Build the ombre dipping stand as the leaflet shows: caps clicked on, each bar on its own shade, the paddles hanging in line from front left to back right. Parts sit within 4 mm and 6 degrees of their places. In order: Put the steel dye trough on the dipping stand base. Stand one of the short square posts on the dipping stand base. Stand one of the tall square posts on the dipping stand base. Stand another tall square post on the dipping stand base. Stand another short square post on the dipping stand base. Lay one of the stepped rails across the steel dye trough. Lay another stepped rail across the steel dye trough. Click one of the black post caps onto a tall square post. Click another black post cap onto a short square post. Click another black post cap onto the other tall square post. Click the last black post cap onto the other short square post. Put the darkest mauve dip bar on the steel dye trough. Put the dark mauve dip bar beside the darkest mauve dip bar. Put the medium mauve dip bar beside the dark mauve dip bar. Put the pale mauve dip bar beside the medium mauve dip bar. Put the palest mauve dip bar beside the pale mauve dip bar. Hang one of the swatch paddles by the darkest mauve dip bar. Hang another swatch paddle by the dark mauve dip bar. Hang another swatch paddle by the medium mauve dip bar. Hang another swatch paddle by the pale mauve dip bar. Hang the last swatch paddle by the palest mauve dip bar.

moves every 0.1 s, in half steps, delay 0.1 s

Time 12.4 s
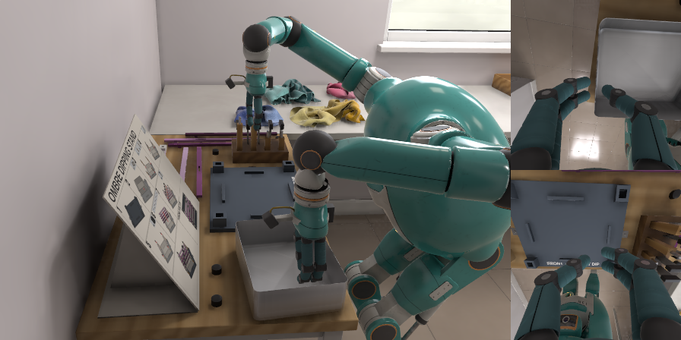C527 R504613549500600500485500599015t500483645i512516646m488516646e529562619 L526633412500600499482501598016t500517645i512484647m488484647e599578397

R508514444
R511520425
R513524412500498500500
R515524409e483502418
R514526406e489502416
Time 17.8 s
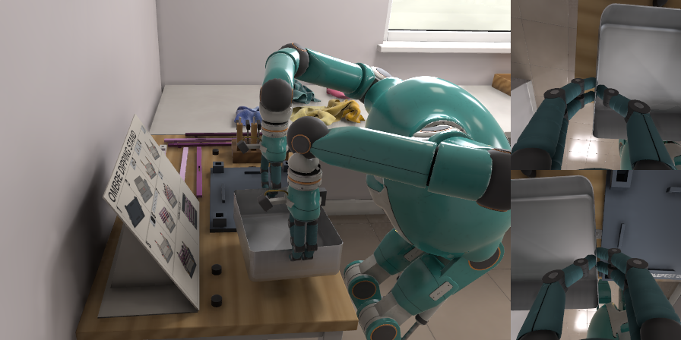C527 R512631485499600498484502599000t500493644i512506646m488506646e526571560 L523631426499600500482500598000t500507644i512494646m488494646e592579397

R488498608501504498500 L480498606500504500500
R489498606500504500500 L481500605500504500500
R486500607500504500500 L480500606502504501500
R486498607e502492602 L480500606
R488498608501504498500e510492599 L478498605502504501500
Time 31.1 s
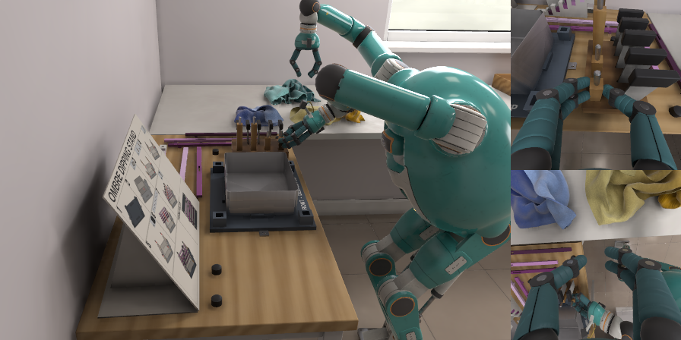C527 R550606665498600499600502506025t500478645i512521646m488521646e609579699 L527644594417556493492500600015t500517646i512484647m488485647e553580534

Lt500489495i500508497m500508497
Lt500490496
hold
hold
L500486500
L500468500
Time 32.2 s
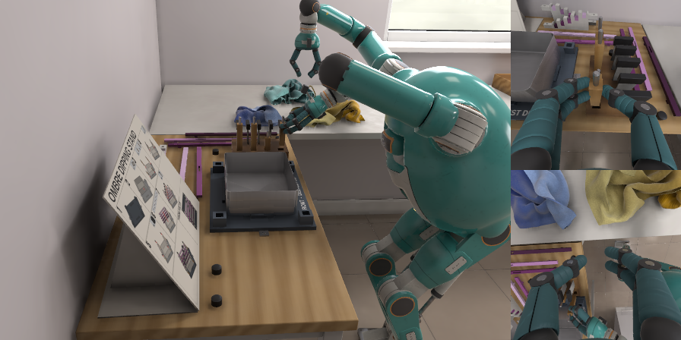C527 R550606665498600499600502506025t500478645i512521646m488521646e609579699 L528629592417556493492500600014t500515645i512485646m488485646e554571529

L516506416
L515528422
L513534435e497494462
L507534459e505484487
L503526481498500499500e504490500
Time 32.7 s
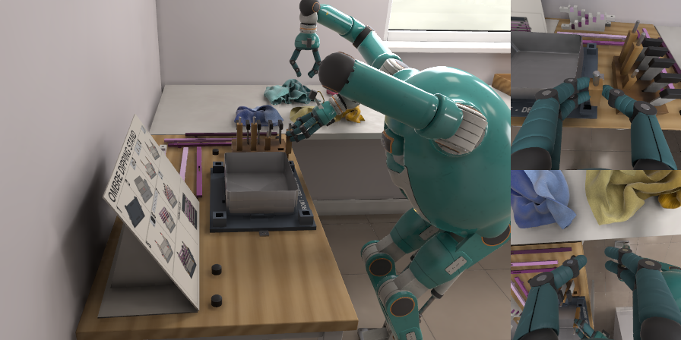C527 R550606665498600499600502506025t500478645i512521646m488521646e609579699 L532630572417556494493500600014t500515645i512485646m488485646e552567514

L501516494
L501506498
hold
hold
L499500502501498498500
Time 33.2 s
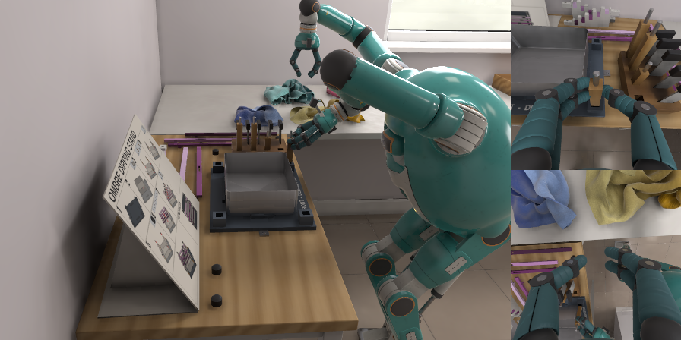C527 R550606665498600499600502506025t500478645i512521646m488521646e609579699 L532634569417556494493501600014t500515645i512485646m488485646e552566514

L498504504498496499500
L498508504496494500500
L499510502
L500512500498496499500
L500512500
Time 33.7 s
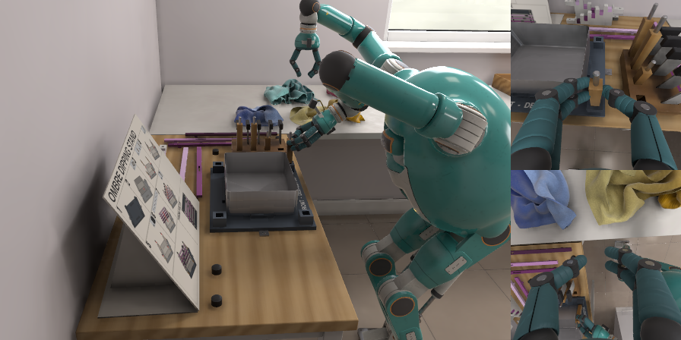C527 R550606665498600499600502506025t500478645i512521646m488521646e609579699 L532636570418556490489503599014t500515645i512485646m488485646e552568516

L500512500500500500500
L500512500
L500510500
L500510500
L500512500
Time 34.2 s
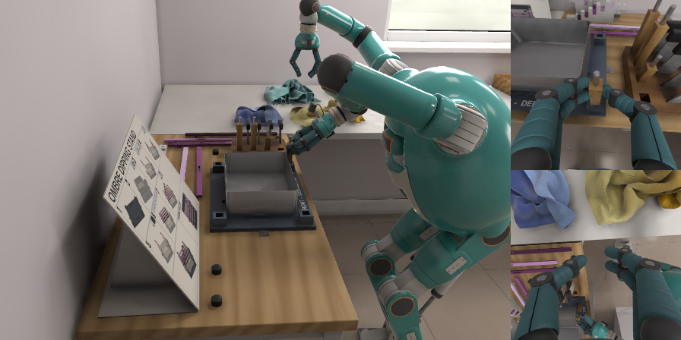C527 R550606665498600499600502506025t500478645i512521646m488521646e609579699 L532639569418556489489503599014t500515645i512485646m488485646e551570517

L500512500
L500510500
L500510500
L500510500
L500506500
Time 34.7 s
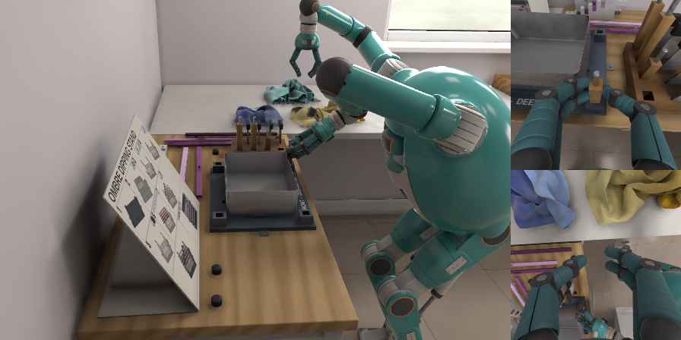C527 R550606665498600499600502506025t500478645i512521646m488521646e609579699 L532642569418556489488503599014t500515645i512485646m488485646e551572518

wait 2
Lt500496499i500504499m500504499
L500502500t500501500i500501500m500501500
Lt500501500i500498500m500498500
Lt500502500i500497500m500497500
Lt500503500i500496500m500496500
Lt500504500i500496500m500496500
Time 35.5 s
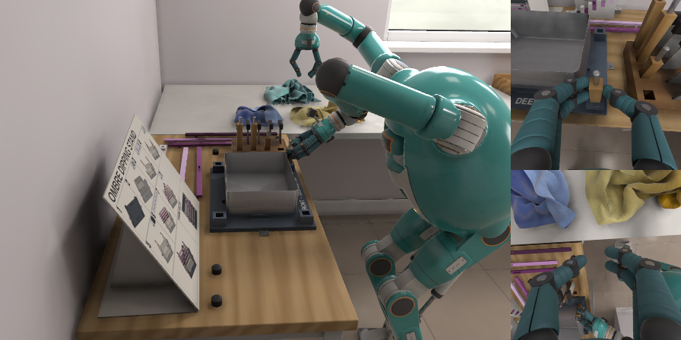C527 R550606665498600499600502506025t500478645i512521646m488521646e609579699 L532643569418556489489503599017t500517645i512483647m488483646e551573518

hold
Lt500502500
Lt500502500i500499500m500499500
hold
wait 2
L500482500
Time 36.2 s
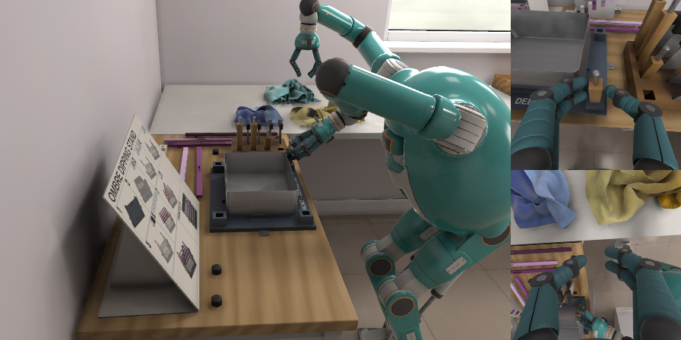C527 R550606665498600499600502506025t500478645i512521646m488521646e609579699 L532643569418556489489503599027t500522645i512479647m488479647e551573518

L500460500
L500434500
L497414505e521442477
L486410520e524444488
L471420539
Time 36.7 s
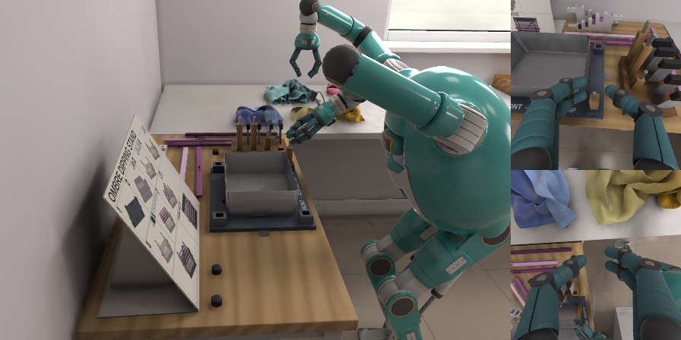C527 R550606665498600499600502506025t500478645i512521646m488521646e609579699 L531627571418556489489503599027t500522645i512479647m488479647e553564514

L454446560502502501500
L440468575
L427476573501504503500
L421480563503504504500
L423494542503504504500
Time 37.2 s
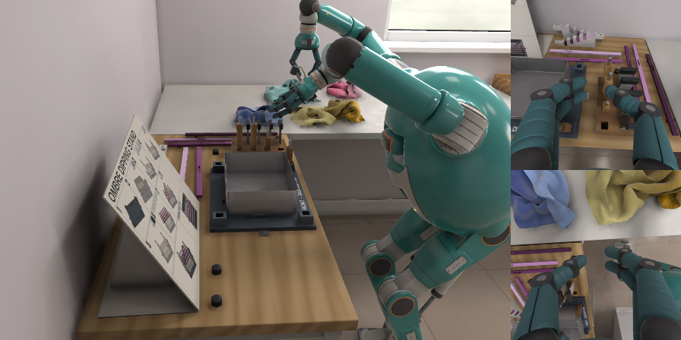C527 R550606665499600499600502506025t500478645i512521646m488521646e609579699 L516614588418556491490502600027t500522645i512479647m488479647e556560521

L433512522503504504500
L460526509
L486532502
L498522499
hold
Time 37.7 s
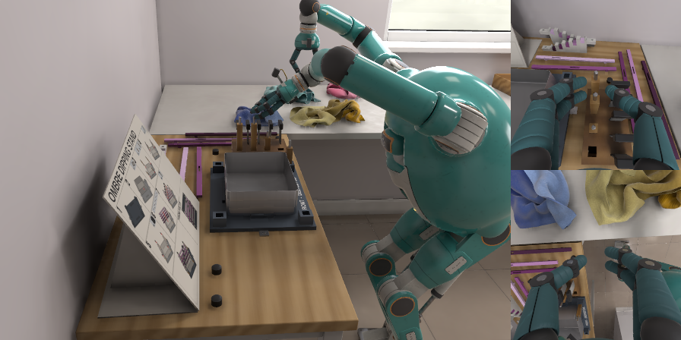C527 R550606665498600499600502506025t500478645i512521646m488521646e609579699 L504619592417555493492500600027t500522645i512479647m488479647e554566524

hold
hold
L500514500
L500530500
L500544500
L500548500501498498500e495522511
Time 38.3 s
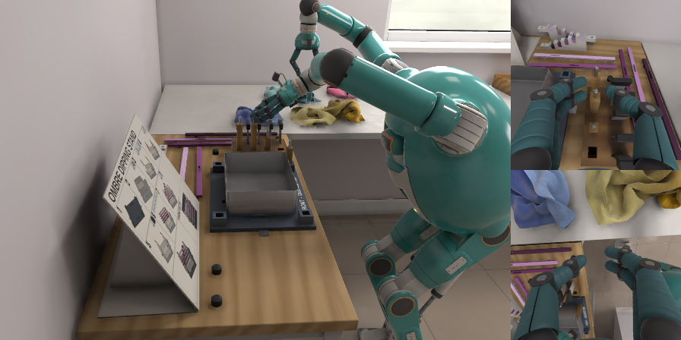C527 R550606665498600499600502506025t500478645i512521646m488521646e609579699 L504622592417555493492500600027t500522645i512479647m488479647e553569525

L502542501e497516510
L501530498500500500500
L500516500
L500506500
hold
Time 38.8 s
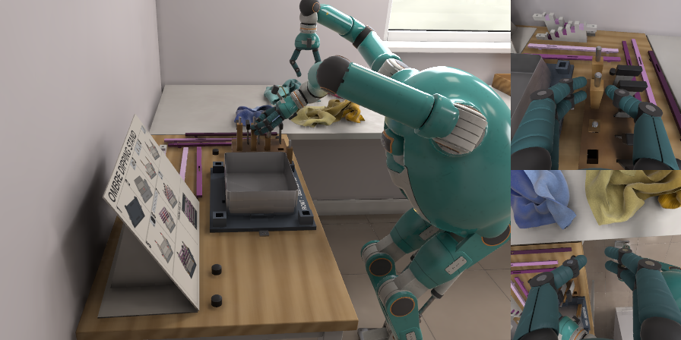C527 R550606665498600499600502506025t500478645i512521646m488521646e609579699 L504631592417555493491500600027t500522645i512479647m488479647e552573526

Lt500496500i500504500m500504500
Lt500490500i500505500m500505500
Lt500493500i500505500m500505500
Li500505500m500505500
Lt500499500i500501500m500501500
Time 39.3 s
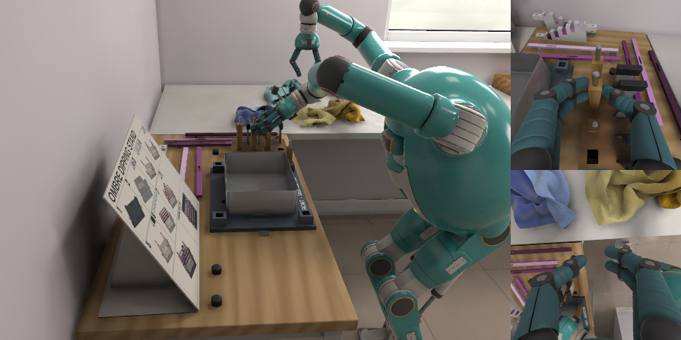C527 R550606665498600499600502506025t500478645i512521646m488521646e609579699 L504632592417555493491500600016t500516645i512483647m488483647e552573526

Lt500496499i500503499m500503499
Lt500491497i500506498m500505498
Lt500488495i500508497m500508497
hold
Li500509497m500509497
hold
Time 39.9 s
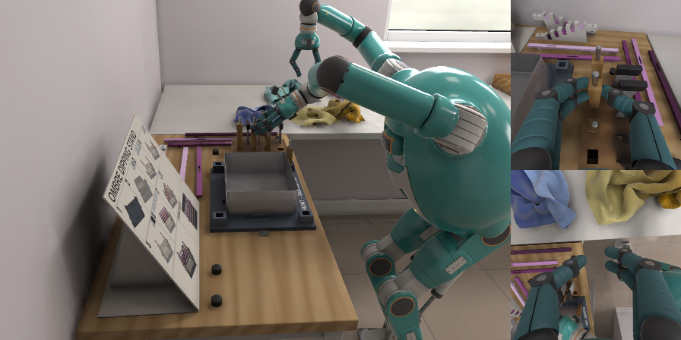C527 R550606665498600499600502506025t500478645i512521646m488521646e609579699 L504632592417555493491500600014t500514645i512484647m488484647e552573526

hold
L500482500
L500462500
L500436500
L496418494
L488426471
